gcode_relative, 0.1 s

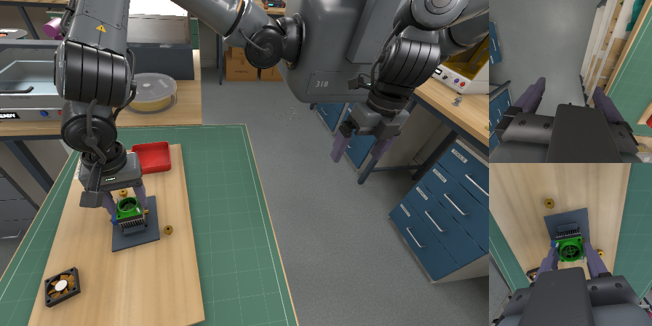R 337 -579 87, 0 0 -100, -19 98 0, 53. L 315 -58 181, 0 0 -100, 0 -100 0, 94. Base. Camera 665 -399 520, -70 15 -70, 15 99 7

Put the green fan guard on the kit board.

T1 G91 G1 X0.0 Y0.0 Z0.0 A0.0 B0.0 C0.0 S13.5
